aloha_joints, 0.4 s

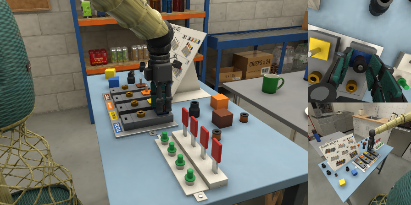R joints 136 51 34 118 -73 -63 46, 647 -311 66, 0 -1 -100, 5 -100 1, 40. Torso joints 592. Base. Camera 445 -998 405, 23 88 -42, 96 -27 -4
[2.366, 0.885, 0.590, 2.052, -1.270, -1.105, 0.811, 0.36, 0.592, 0.000, 0.000, 0.000]

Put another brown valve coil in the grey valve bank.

[2.398, 0.888, 0.593, 2.051, -1.244, -1.130, 0.798, 0.36, 0.592, 0.000, 0.000, 0.000]
